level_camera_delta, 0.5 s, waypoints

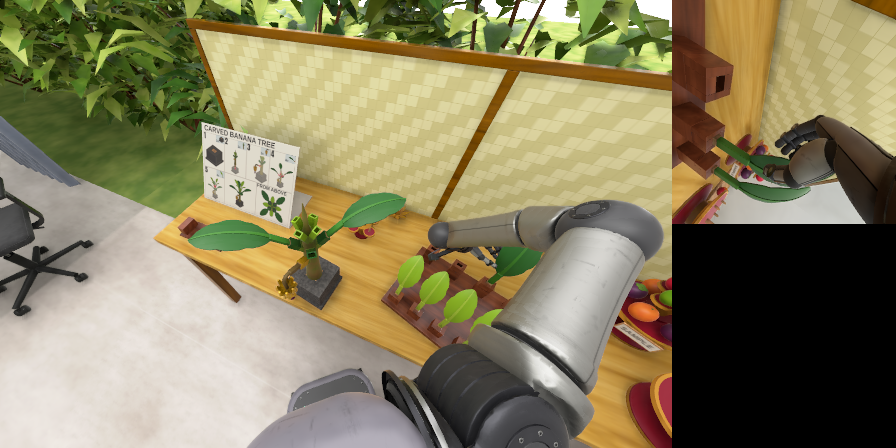R 451 567 314, 70 44 -57, 61 5 79, 25, tips 12 21 105, 18 58 106, 4 58 105, -10 59 102. Base. Camera 744, 0 79 62, 100 0 0

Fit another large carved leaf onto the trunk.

R464473541514502500499t500500500i500500499m500500500r500500500 B500500500
